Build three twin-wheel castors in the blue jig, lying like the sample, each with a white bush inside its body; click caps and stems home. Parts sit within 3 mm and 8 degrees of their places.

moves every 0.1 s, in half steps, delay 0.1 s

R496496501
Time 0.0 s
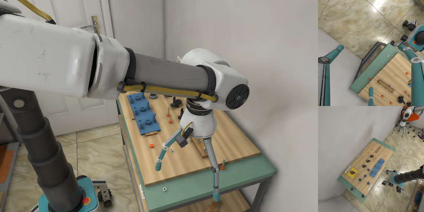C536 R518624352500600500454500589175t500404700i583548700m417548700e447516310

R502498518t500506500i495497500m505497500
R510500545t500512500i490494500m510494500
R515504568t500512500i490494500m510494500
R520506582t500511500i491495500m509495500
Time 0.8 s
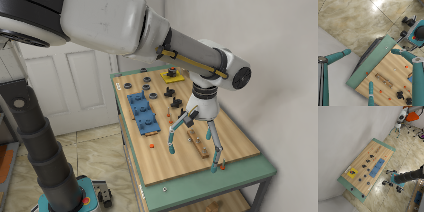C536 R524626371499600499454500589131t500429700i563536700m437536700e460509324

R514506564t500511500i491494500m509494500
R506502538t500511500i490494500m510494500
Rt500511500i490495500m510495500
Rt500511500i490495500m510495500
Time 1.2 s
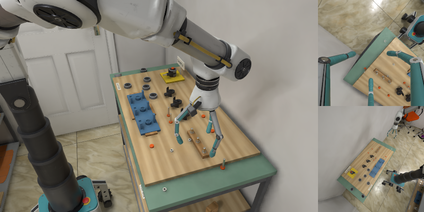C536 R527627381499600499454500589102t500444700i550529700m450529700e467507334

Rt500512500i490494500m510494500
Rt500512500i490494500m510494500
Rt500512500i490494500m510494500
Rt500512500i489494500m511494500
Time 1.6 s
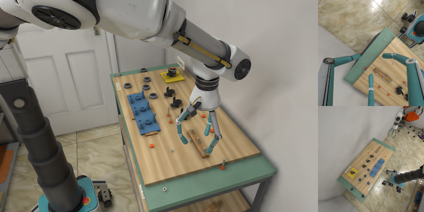C536 R526627381500600500454500589071t500460700i537521700m463521700e467507333

R494494501t500513500i489494500m511494500
R494492501t500513500i489494500m511494500
R494494501t500506500i489493500m511493500
Rt500506500i495497500m505497500
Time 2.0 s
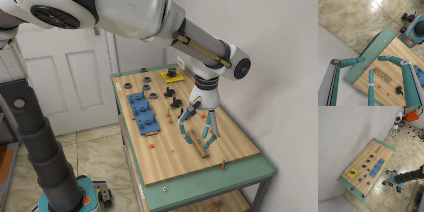C536 R526626381500600500454500589038t500477700i523514700m477514700e466506333

Ri495497500m505497500
Rt500507498i492495497m508495497
Rt500501500i498499500m502499500
R496496501i500500501m500500501
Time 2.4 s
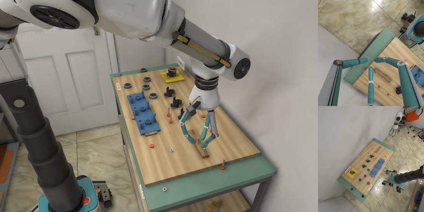C536 R526627381500600500454500589020t500484699i514508698m486508698e466506333

R497494497i502501501m498501501
R500492490500500498500
R500488482500498498500
R501486475
R501482469498496498500
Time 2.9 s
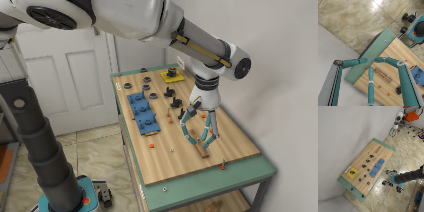C536 R526626379500600500454500589024t500482700i516509699m484509699e465506332

R502480465497496497500
R503478456497496497500e481498478
R502476452499496496500e478498474
R500476447499496496500e475498473
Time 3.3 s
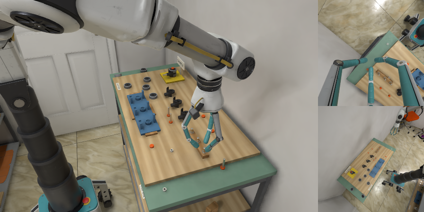C536 R527623373502600499452502588024t500482700i516509699m484509699e462506328

R498478443498494498500
R495478442498492498500
R493480440500492498500e467512462
R489482441500490498500e465514461
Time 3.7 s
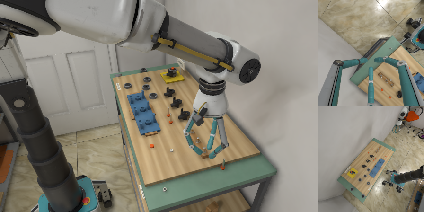C536 R528619363503600499449503586024t500482700i516509699m484509699e457506322

R485486440500490500500e465516463
R484490444500488500500e465520463
R482496447502488502500
R479500453502486502500
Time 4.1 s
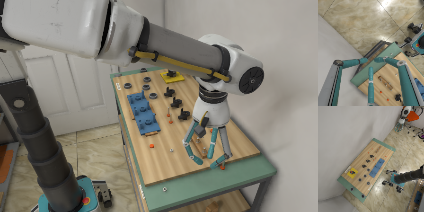C536 R527617352504600500444503583024t500482700i516509699m484509699e450508315

R475506461505484503500
R475512469505480503500e470548466
R474516477507478503500e472556467
R475522487507476503500e477558472
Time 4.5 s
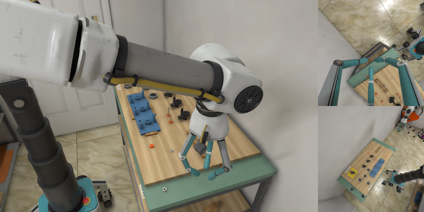C536 R523618344503600503436499577024t500482700i516509699m484509699e444513309

R477524497509474502500e483560477
R477526509509472504500e488564482
R482528520509470504500e493566487
R482530531509466502500e500572492
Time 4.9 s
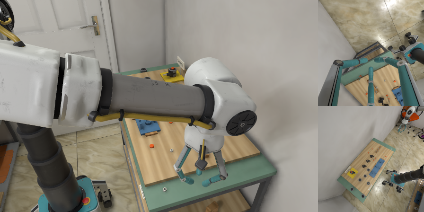C536 R519623343500600509425494566024t500482700i516509699m484509699e440522305

R487528542511464502500
R491524551511462502500
R494522557510460500500
R498520564510458500500e526558515
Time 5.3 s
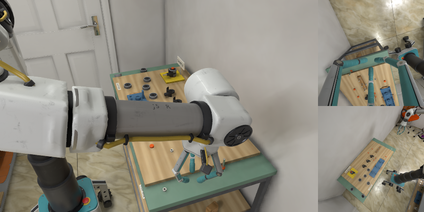C536 R517628350496599515413489547024t500482700i516509699m484509699e441533304

R501512569510456498500e529550518
R504506575507454496500e534544525
R507500576505454495500e539536530
R509496576505454495500e542530534
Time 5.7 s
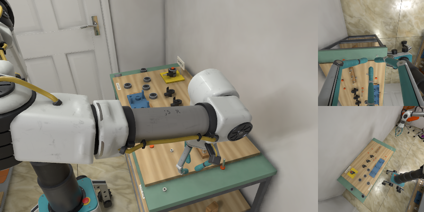C536 R517631362492598519403488522024t500482700i516509699m484509699e445541307

R511490575503454495500e543522536
R514484573503454493500e543518538
R516478570500454492500e543506538
R515474568500456492500e541504538
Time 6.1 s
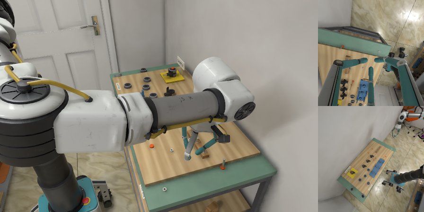C536 R519631375490598518401491493024t500482700i516509699m484509699e453546313

R516470564498458492500e539496536
R515468558496458491500e542492540
R516464552496460491500e539486538
R517462548494462491500e534480535
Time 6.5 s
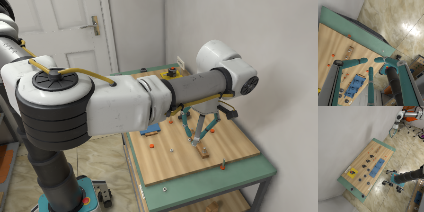C536 R523626386490598515406496466024t500482700i516509699m484509699e460545320

R515462542494466491500e532478534
R516462537494468491500e527480531
R514462534494470491500e525482529
R515462530492472492500e520478524
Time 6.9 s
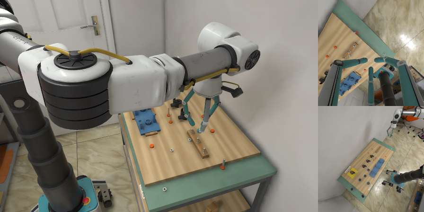C536 R526620394493599510416499446024t500482700i516509699m484509699e466542326

R511464524492476492500e520478524
R511464520492478493500e517476521
R510468518494482493500e515480519
R507472515495484495500e512484516
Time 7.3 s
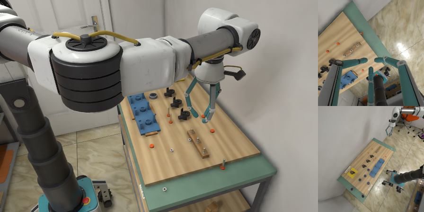C536 R530614398496600504425500434024t500482700i516509699m484509699e470537331

R507476511495488495500e509488512
R504480507495490497500e508488508
R501484506497492497500
R499490504
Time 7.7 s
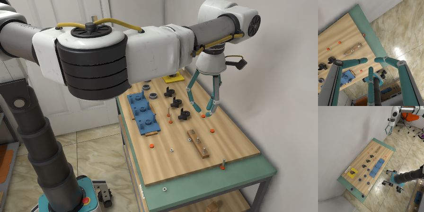C536 R532610400499600501431500428024t500482700i516509699m484509699e472534334

hold
hold
R498496500
hold
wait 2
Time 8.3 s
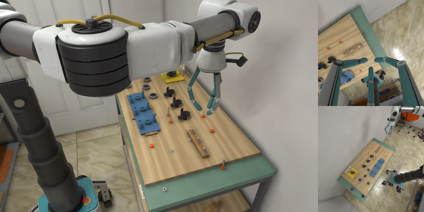C536 R532609400500600500433500426024t500482700i516509699m484509699e472534334

R496502501e502510500
R496514501e500530500
R496528501
R496542501e500564500
R497550503e500576500
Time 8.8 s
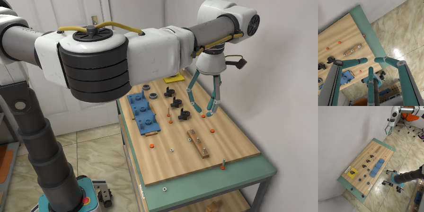C536 R532612400500600500433500426024t500482700i516509699m484509699e472537334

R494560501e500584500
R498558500e500576500
R498552500e500568500
R496546501e502560500
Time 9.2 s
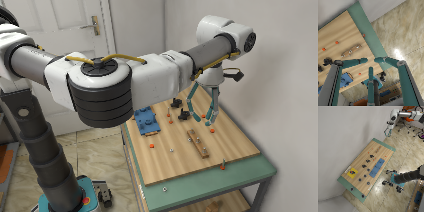C536 R532622400500600501433500426024t500482700i516509699m484509699e472550334

R496546501e502560502
R496550501e502564502
R496550501e502564502
R498548500e502560502
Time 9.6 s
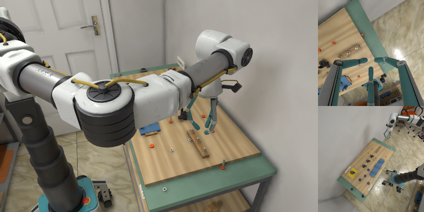C536 R532631400500600500433500426024t500482700i516509699m484509699e472561334

R498542500e502556502
R496540501e502552502
R496536501e502548500
R496536501e502550500
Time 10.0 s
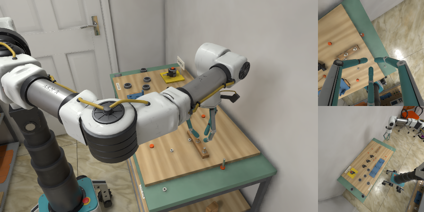C536 R532640400500600500433500426024t500482700i516509699m484509699e472571334

R496538501e502552500
R496538501e504552501
R498536500e504556501
R498530500e504556501
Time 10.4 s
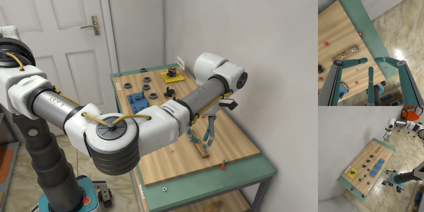C536 R532647400500600500433500426024t500482700i516509699m484509699e473580334

R498520500e504548501
R496508501e502530502
hold
hold
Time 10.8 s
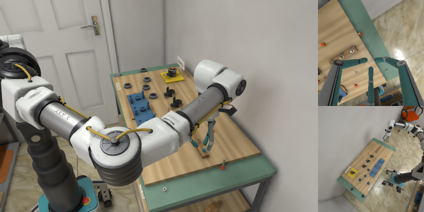C536 R532652400500600500433500426024t500482700i516509699m484509699e473588334

hold
hold
R511490506
R527482512
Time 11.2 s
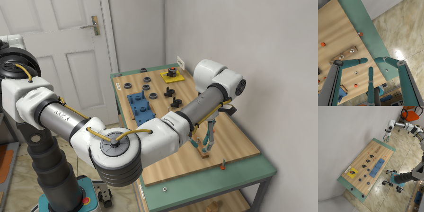C536 R532651400500600500433500426024t500482700i516509699m484509699e473589334

R556484520
R576500530
R591524533498500498500
R595544532
